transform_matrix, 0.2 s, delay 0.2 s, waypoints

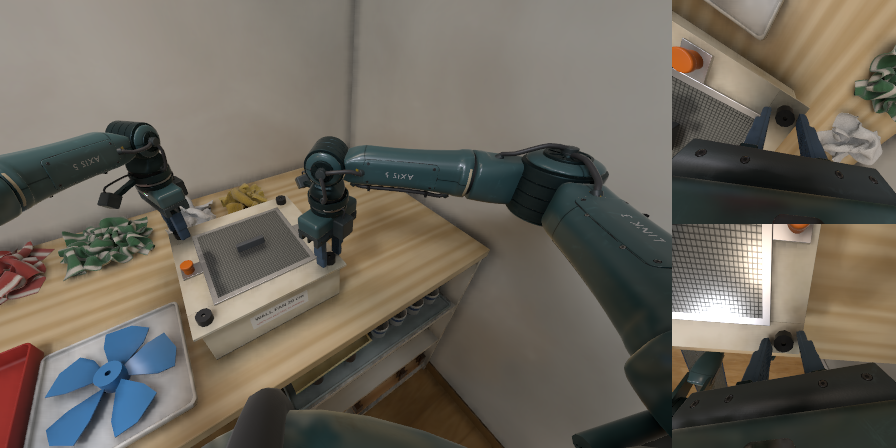R 482 -88 132, 0 0 -100, 61 -79 0, 36. L 629 228 135, 0 1 -100, 77 64 1, 36. Base. Camera 112 -19 534, 74 -17 -65, -22 -98 0
right matrix: 0.795 0.607 0.002 0.482 0.607 -0.795 0.003 -0.088 0.004 -0.001 -1.000 0.132; gripper: 0.036
left matrix: -0.639 0.769 0.000 0.629 0.769 0.639 0.009 0.228 0.007 0.006 -1.000 0.135; gripper: 0.036
base: 0.000 0.000 0.000

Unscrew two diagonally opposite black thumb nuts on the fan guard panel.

right matrix: 0.958 -0.285 0.009 0.482 -0.285 -0.958 0.007 -0.088 0.006 -0.009 -1.000 0.131
left matrix: 0.245 0.970 0.003 0.629 0.969 -0.245 0.010 0.228 0.010 0.001 -1.000 0.134
